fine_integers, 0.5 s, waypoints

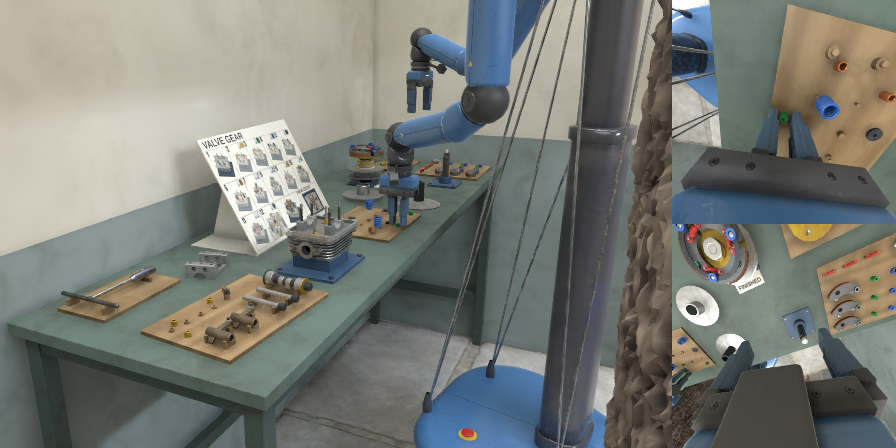R 562 -394 265, 0 0 -100, 0 -100 0, 94. L 340 101 26, 0 0 -100, 98 20 0, 19. Base. Camera -434 1403 484, 57 -76 -30, -80 -60 0
56233,-39360,26453,31416,0,-8,9400,34028,10084,2570,19865,24320,5,1911,0,0,0

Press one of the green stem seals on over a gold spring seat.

56228,-39343,26460,31416,0,-5,9400,34038,10083,2550,19860,24319,15,11,-7,8,5
